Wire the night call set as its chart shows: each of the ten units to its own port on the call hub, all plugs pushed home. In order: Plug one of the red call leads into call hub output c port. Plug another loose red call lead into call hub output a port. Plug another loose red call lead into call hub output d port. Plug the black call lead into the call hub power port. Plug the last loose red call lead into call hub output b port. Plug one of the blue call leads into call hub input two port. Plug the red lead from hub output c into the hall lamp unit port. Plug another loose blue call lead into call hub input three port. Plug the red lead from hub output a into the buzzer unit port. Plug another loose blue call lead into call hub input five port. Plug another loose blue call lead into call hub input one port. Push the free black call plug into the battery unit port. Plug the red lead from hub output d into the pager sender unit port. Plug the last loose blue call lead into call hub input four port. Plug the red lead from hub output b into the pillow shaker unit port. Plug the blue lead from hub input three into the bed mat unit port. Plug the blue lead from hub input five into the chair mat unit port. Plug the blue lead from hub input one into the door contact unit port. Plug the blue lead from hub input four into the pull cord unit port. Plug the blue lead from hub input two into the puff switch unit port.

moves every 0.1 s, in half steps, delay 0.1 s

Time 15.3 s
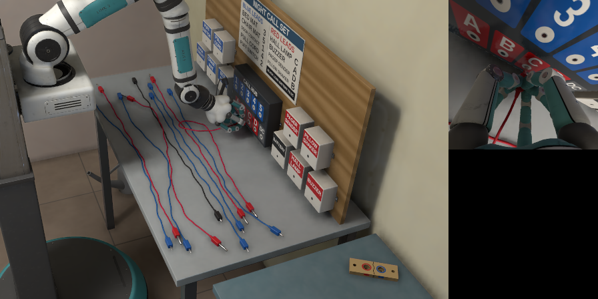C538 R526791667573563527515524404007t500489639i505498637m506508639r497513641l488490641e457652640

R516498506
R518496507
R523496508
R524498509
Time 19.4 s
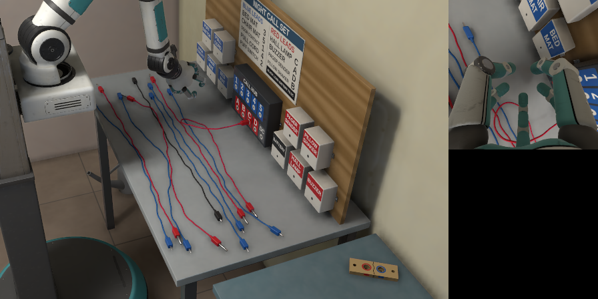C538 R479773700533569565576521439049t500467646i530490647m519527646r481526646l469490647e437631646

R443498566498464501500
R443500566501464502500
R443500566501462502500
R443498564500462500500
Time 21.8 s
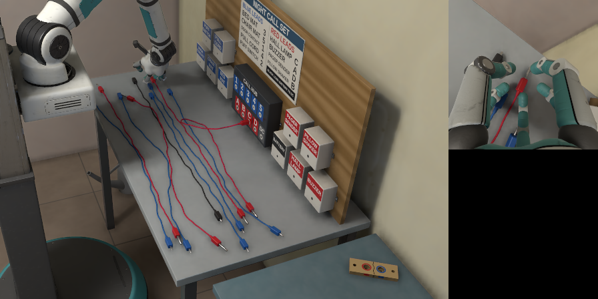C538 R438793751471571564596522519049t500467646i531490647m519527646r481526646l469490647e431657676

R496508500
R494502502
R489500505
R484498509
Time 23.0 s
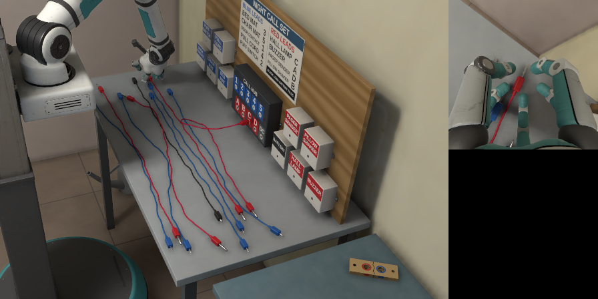C538 R437793757471571564596522519050t500467646i531490647m519527646r480527646l469490647e429658677

hold
hold
R498510501502498499500
R497520503502496499500
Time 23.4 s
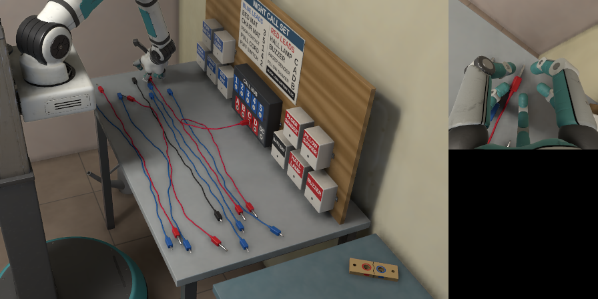C538 R437794757471571565596522520050t500467646i531490647m519527646r480527646l469490647e429659678

R499522503
R500516500500498500500t500501500i498500500m499499500r501499500l501501500
R500510496t500504500i495502500m497496500r503496500l505502500
R501504493t500508500i492503500m495493500r504494500l508503500
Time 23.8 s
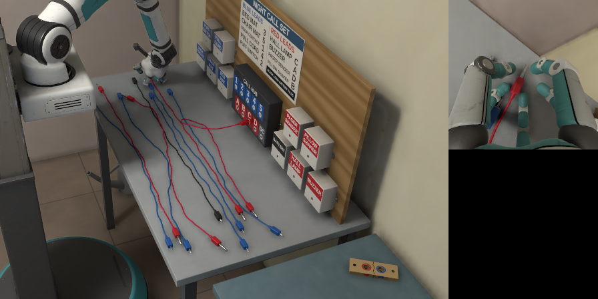C538 R437798758469570564595522522047t500468646i529490647m518526646r482526646l471490646e430663679

Rt500510500i490503500m494491500r505492500l509504500
R499502494t500511500i489504500m493490500r506491500l511504500
Rt500510500i495502500m494492500r506491500l507503500
Rt500504500i494502500m497496500r499501500l499500500
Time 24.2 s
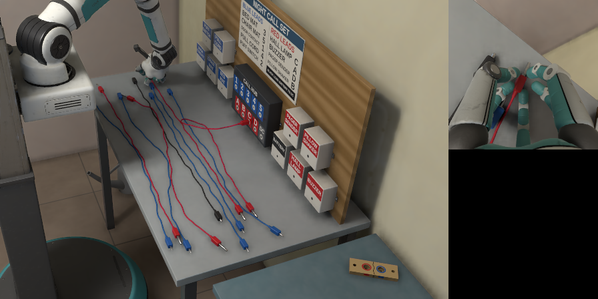C538 R437799757469570564595522521025t500481646i519494647m512516647r488519647l480492647e431663679

R499498498t500500499i498500499m499499499r500498499l502502499
R499496498t500504497i490503495m495493495r504491495l510505494
R499490498t500513492i479507486m488483487r513480487l524509486
R498480496t500517490i476508483m486480483r515476483l527510482
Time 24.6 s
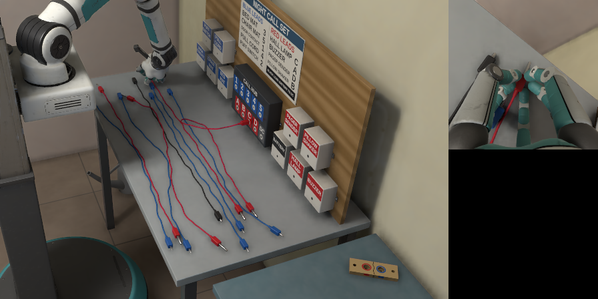C538 R437798757469570564595522522013t500486643i510497643m506509643r492517645l486491644e430663679

R500470496t500519487i474509478m485478479r516472476l529515476
R502460495t500518487i475508478m484477477r515472475l529517474
R503456492t500519486i474508476m483476475r515471473l530519471
R502456490
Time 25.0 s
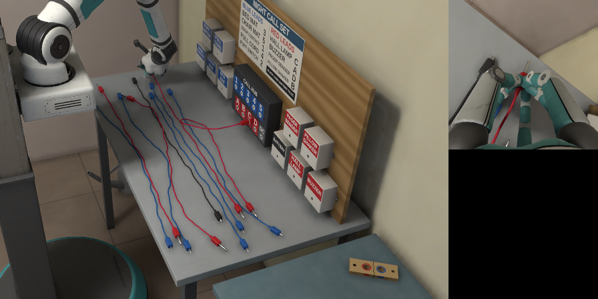C538 R437791756470571564595522521007t500490641i505498640m505508641r496514643l489490643e430657676

R501472493i476508477
R498488496
hold
R499498498
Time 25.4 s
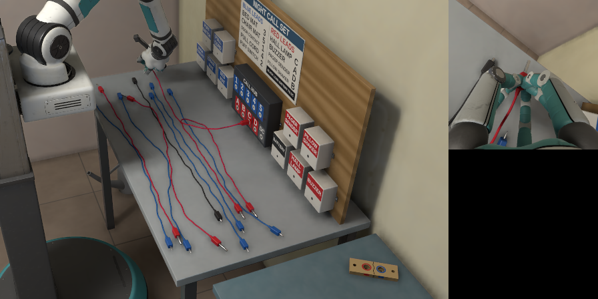C538 R437788756469571564595522521007t500490641i504499640m505508641r496514643l489490643e429654675

hold
hold
R511476500502504499500
R523452503502510499500
R535434500502520499500
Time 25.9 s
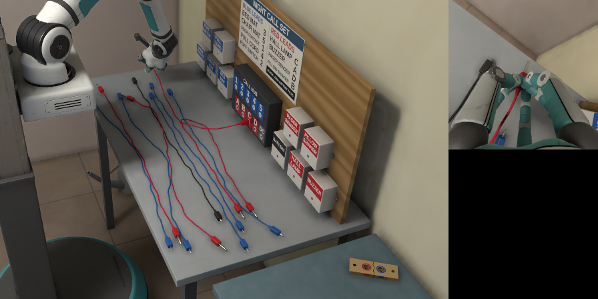C538 R440783757472570566596521518007t500490641i504499640m505508641r496514643l489490643e429650673

R541428493503530501500
R549426483504534498500
R554432473504536498500
R556444458504536498500
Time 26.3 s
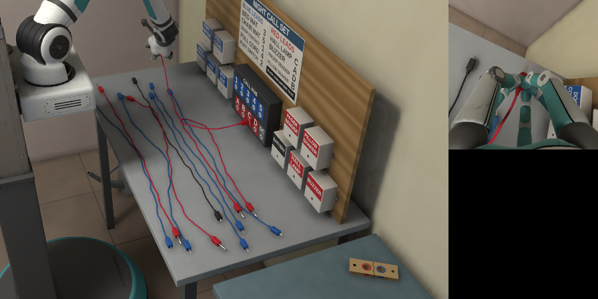C538 R451768754489569572598521495007t500490641i504499640m505508641r496514643l489490643e426638666

R559458446504536498500
R559474435506538498500
R556486428506538498500
R549498422504536498500
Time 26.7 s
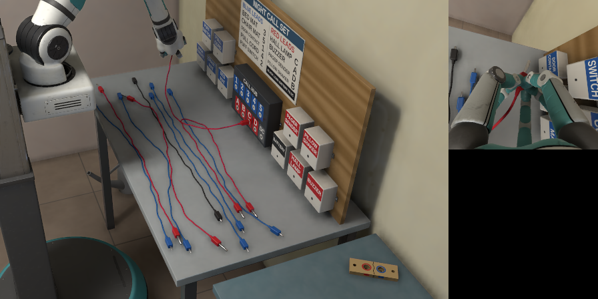C538 R464762741510566574593520469007t500490641i504499640m505508641r496514643l489490643e426631658

R546506419504536498500
R543516418504538498500
R539520418504538498500
R536526417503538497500l530518472
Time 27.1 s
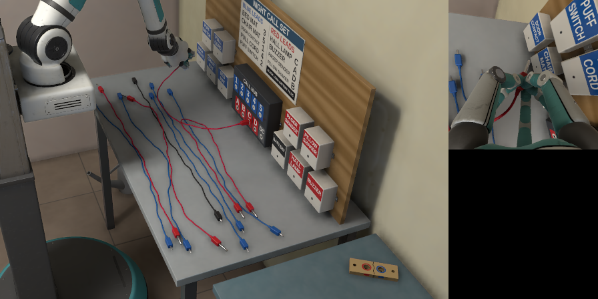C538 R474765723530564571582521446007t500490641i504499640m505508641r496514643l489490643e429630654

R534528418503538497500
R532530419504538498500
R534530418504536498500
R534530418504536498500
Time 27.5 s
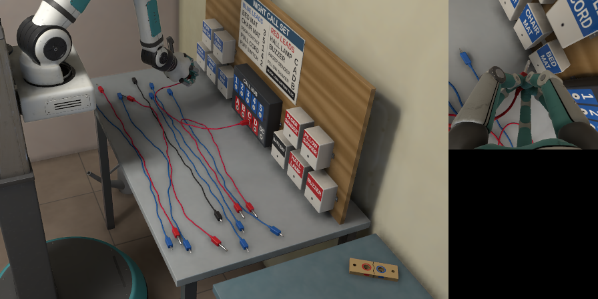C538 R482772706549562561564522427007t500490641i504499640m505508641r496514643l489490643e435634653

R535532420504538498500
R537534425504538498500m483476475
R543538429504538498500
R550544444504538498500
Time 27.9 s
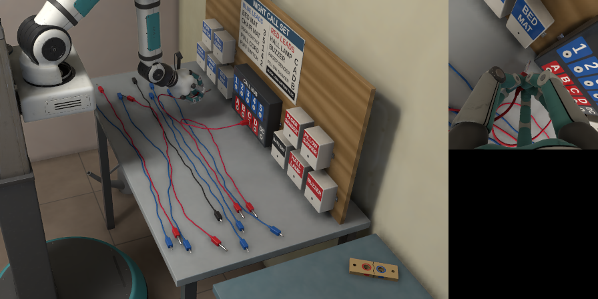C538 R491780689565560547542524412007t500490641i504499640m505508641r496514643l489490643e442641653

R555548461503536497500
R556542484503530497500
R554532505502524499500
R545518513
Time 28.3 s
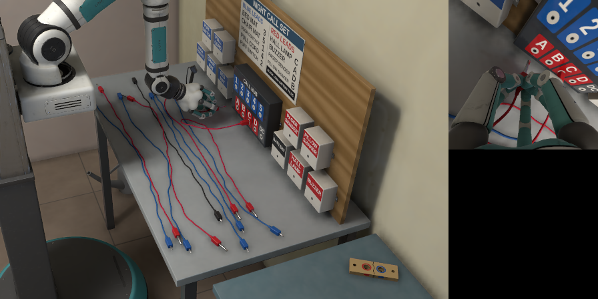C538 R504789684575558532522525406007t500490641i504499640m505508641r496514643l489490643e447651656

R532508514500504500500t500519486i476508477m483475475r515471473l530519471
R518502507
hold
hold
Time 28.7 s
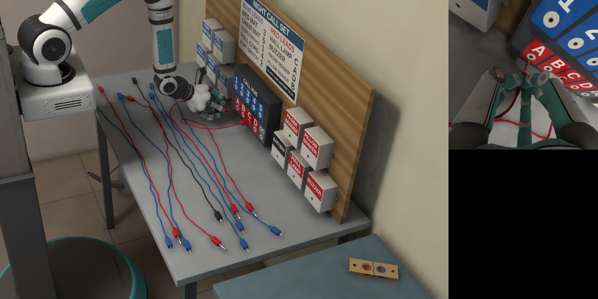C538 R508790686575558531520525405006t500490641i504499640m506508641r497514643l489490643e448653657

hold
R504496498
R509496501502500499500
R512496502
R507498501
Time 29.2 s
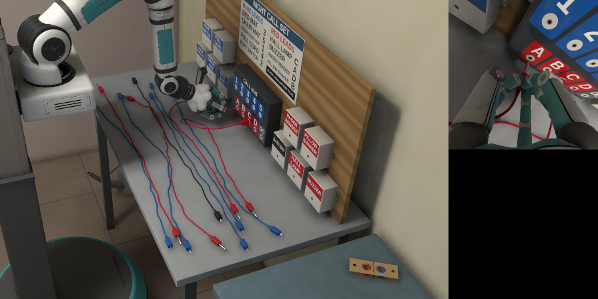C538 R510790687575558531520526405006t500490641i504499640m506508641r497514643l489490643e448653656

R507498501
R508498503
R511498504
R510498502
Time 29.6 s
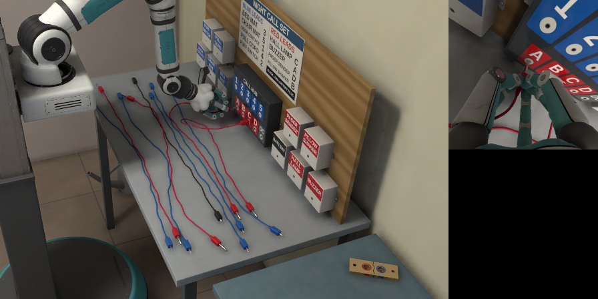C538 R512790688575558531520526405006t500490641i504499640m506508641r497514643l489490643e449654656

R506498499
hold
hold
R500498500
R503498501
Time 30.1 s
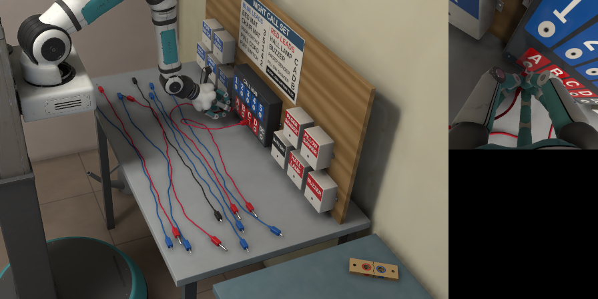C538 R513790688575558531520526405006t500490641i504499640m506508641r497514643l489490643e449654656

R507498501
R512496503
R516496506
R516498506
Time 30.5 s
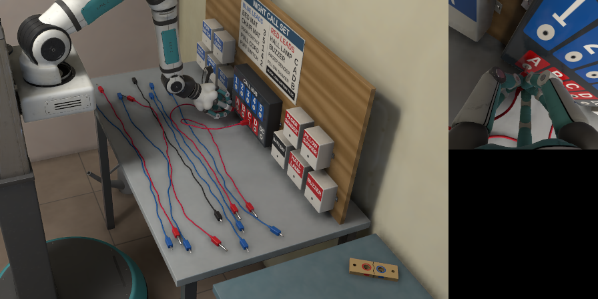C538 R515790689575558531520525405006t500490641i504499640m505508641r497514643l489490643e449654656

R516498506
R518496507
R521496508
R520496507
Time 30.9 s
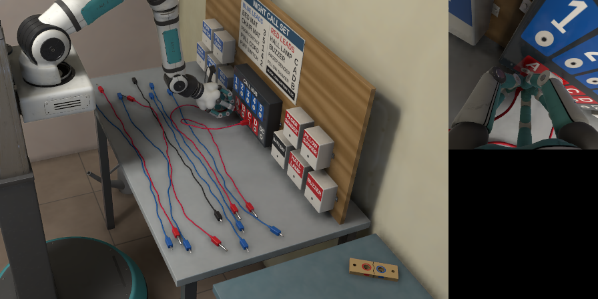C538 R517790690575558531520525405006t500491641i504499640m505508641r497514643l489490643e450655656

R520496507
R518496507
R518496507
hold
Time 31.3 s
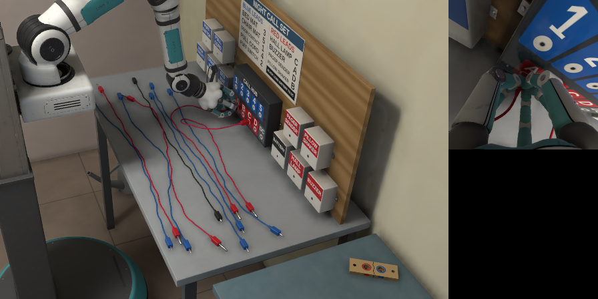C538 R518790691575559531519525405006t500491641i504499639m505508641r496514643l489490643e450655656

R512496503
R507498501
R504498500
hold
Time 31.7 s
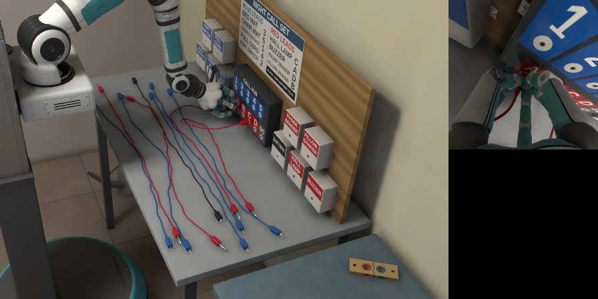C538 R518790691575558531520525405006t500491641i504499639m505508641r497514643l489490643e450655656

hold
R507496501t500515489i480506482m485478479r514475478l527517476
R507494501t500500497i497501495m495492493r504489491l511510490
R507492501t500483504i519494505m509511503r491507502l489500501
R507490501501502497500t500477505i527491507m514518505r486514504l481497503
R504490500503502492500r485515504l479497503
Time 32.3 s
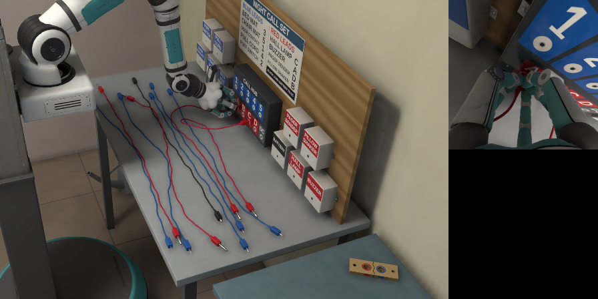C538 R519790691575558531520525405017t500483643i511496641m508511642r494517643l485490643e450655656

R498494496507500486500r486511503l482499503
R501490497509500481500i515495504r494504501l493501501
R499488498508500483500i515495504r498499500l499502500
R497484497505500487500i515495504r501498500l502501500
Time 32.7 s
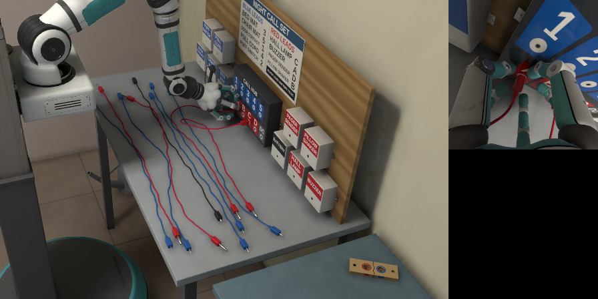C538 R518788691581549533522527406051t500467646i524492644m519526646r479529647l466489646e450658657

R494480496502500495500i515495504
R486476493496500511500i514496504r501499500
R477470488490500526500
R466462482486500532500
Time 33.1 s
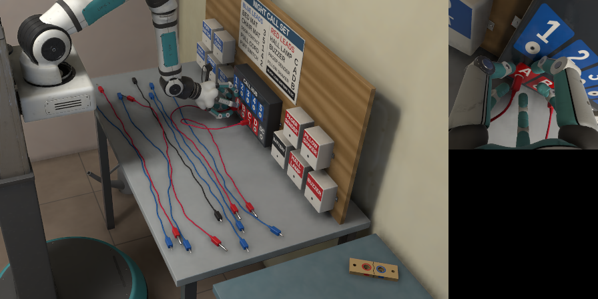C538 R516784690580551533521527406050t500467646i536488647m519526646r480527647l468490646e447651655

R456458478486498532500i499500500
R451460482490490522500i493502499
R452468486495482509500i491503498
R453476492498472501500
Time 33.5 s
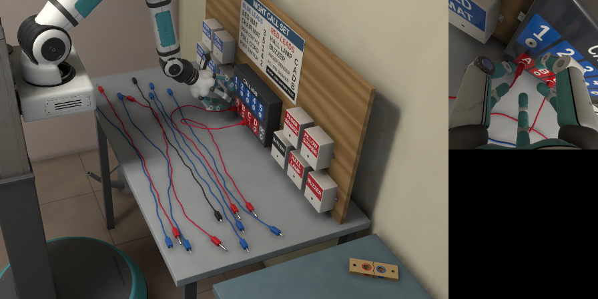C538 R507777686567567531521522405050t500467646i537488648m519526646r480527647l468490646e440636649

R454482498500466500500i496501499
R452486501500464500500
R450488506500464500500
R449492509501464502500
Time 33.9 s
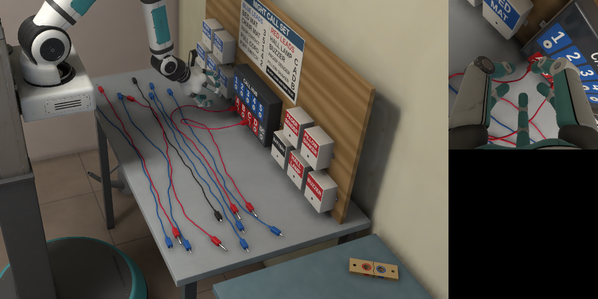C538 R496774687558567546544522413050t500467646i532490647m519526646r480527647l468490646e439632644

R450494511499462503500
R451494512500462500500
R451496512500462500500
R452498514500462500500
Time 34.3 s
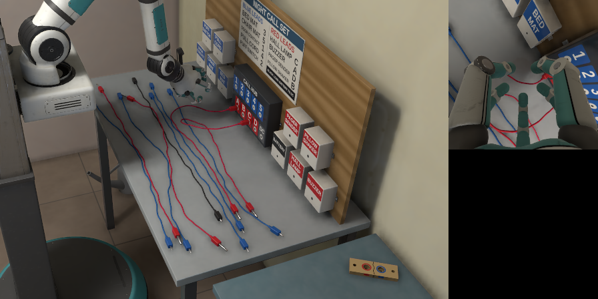C538 R485773690543568559566521428050t500467646i532490647m519526646r480527647l468490646e439630642

R452498514500462500500
R452498514498462501500
R453498516498464501500
R453498516501464502500
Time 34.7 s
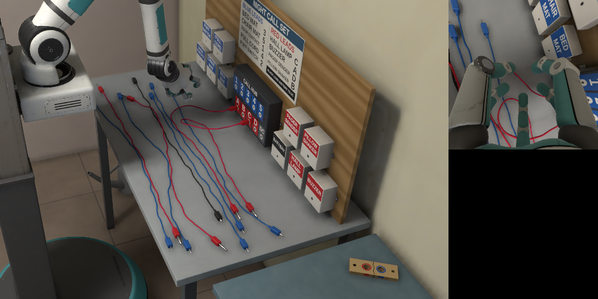C538 R474772695525569568583520449050t500467646i532490647m519526646r480527647l468490646e439630641

R453498516501462502500
R453500516500462500500
R453500518500462500500
R453500518498462501500
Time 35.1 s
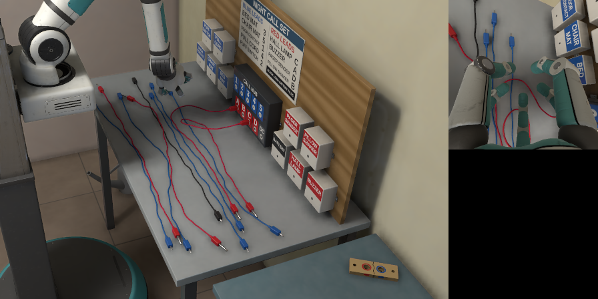C538 R464773699506569572594520473050t500467646i532490647m519526646r480527647l468490646e439630642

R453498518498464501500
R451498519501464502500
R451500517501462502500
R453502518500462500500
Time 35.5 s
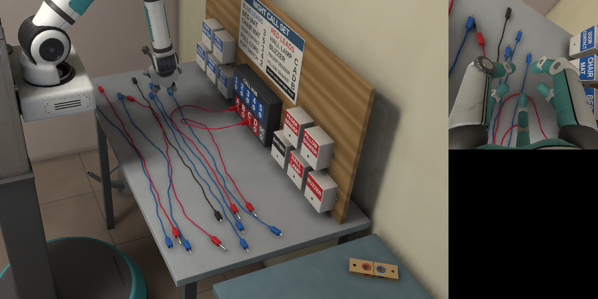C538 R453773703485569570598521500050t500467646i532490647m519526646r480527647l468490646e439631645

R453502518500462500500
R453502518498464501500
R451504519498464501500
R454506520500462500500
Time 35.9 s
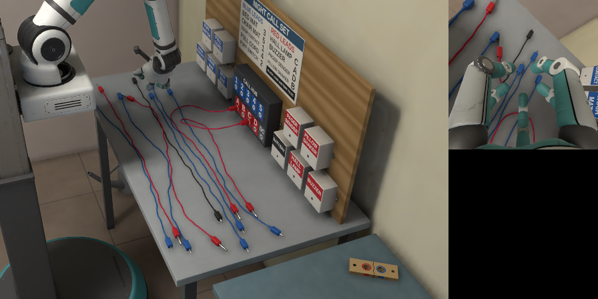C538 R442774708467570563594521526050t500467646i532490647m519526646r480527647l468490646e437633650

R453508518500462500500
R456512519500464500500
R458518518498466501500
R467522514498468501500
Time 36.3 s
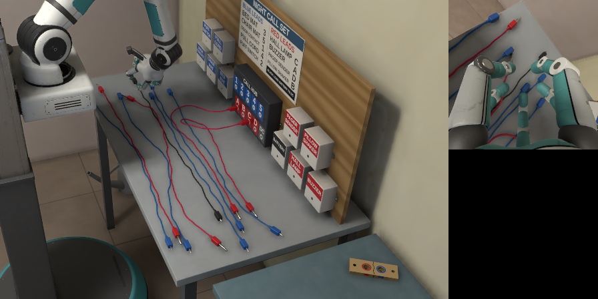C538 R432777712451571551583521551050t500467646i532490647m519526646r480527647l468490646e436638657

R476522510500474500500
R487514506501486502500
R496504500
hold
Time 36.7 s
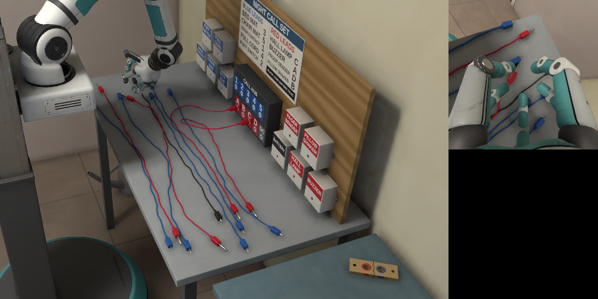C538 R428781714443570542574522563050t500467646i532490647m519526646r480527647l468490646e436642661

hold
R491512504
R483530512499500498500
R476544515
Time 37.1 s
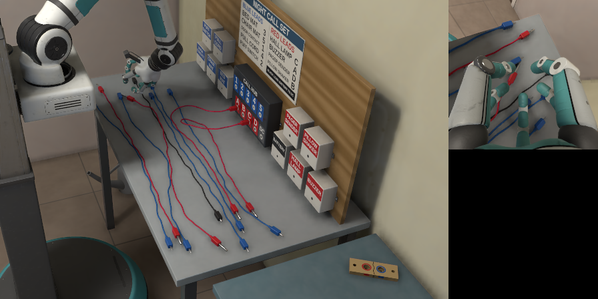C538 R427783715443570542574522563050t500467646i532490647m519526646r480527647l468490646e436644663

R476550515501500497500
R485550506
R494544501
R501532497
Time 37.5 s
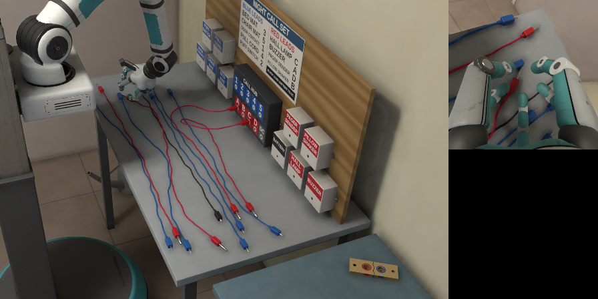C538 R423794718444571542575522563050t500467646i532490647m519526646r480527647l468490646e437653668

R501522497t500501500i498501500m499499500r501499500l501500500
R501512497499500498500t500505500i495502500m497496500r503496500l505501500
R500506496t500508500i492503500m495493500r505493500l508502500
R502504495t500510500i490503500m494491500r506491500l509504500
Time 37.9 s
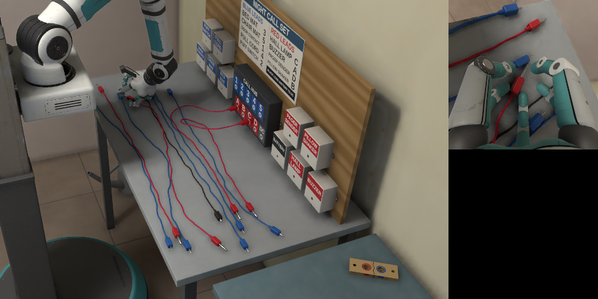C538 R423798718444572542575521563045t500470646i529491647m518524646r483525646l471490646e438656669

R502502495t500511500i488504500m493491500r506490500l510504500
Rt500505500i496501499m498497499r502497499l503502500
Rt500506496i490503494m494492494r506491494l510504494
R499498498t500513490i479507484m487482485r513480484l522509485
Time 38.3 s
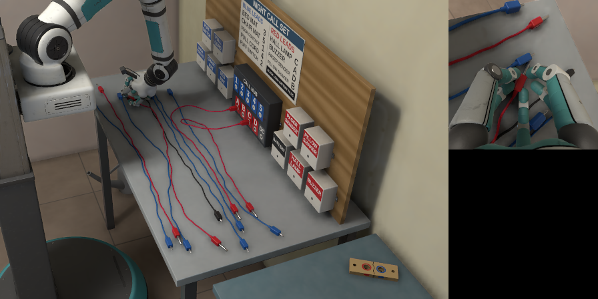C538 R424799717444572542575521563025t500480646i519494647m512516646r488518647l479492647e439656669

R499496498t500516488i476508482m485479482r515477481l526510481
R499490498t500517488i476508481m485480481r514474478l526513478
R501482497t500515489i480507483m485480480r513474477l526516476
R500470496t500510494i487505490m488485486r509479484l520514483
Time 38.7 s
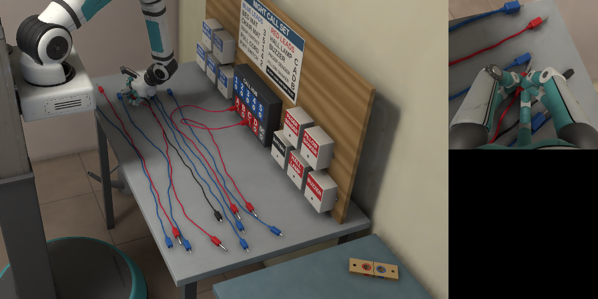C538 R424798717444572542575521563008t500489639i505498637m506508640r496513641l488490642e438655668

R502460495t500506497i492503495m491489491r506483488l516512488
R504456494
R506458493i492503494
R505472496
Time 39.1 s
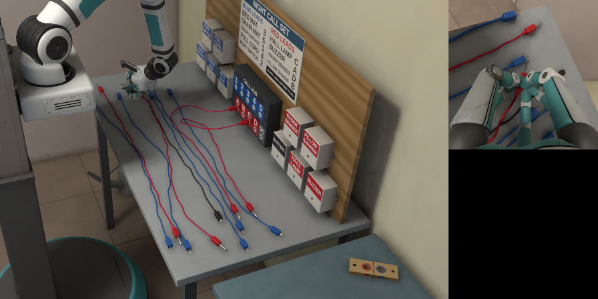C538 R424790716444572542575521563008t500488640i505498637m507508640r497513641l488490642e437648665

hold
hold
hold
R519486505501506502500
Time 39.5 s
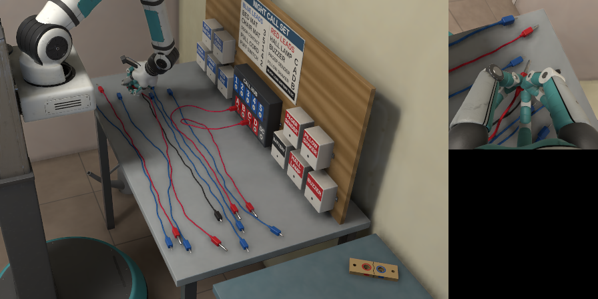C538 R425788716444572542575521563008t500488640i505498637m507508640r497514641l488490642e436647665

R543474514503514501500
R562466517502522499500
R568466516502530499500
R572466515504536498500
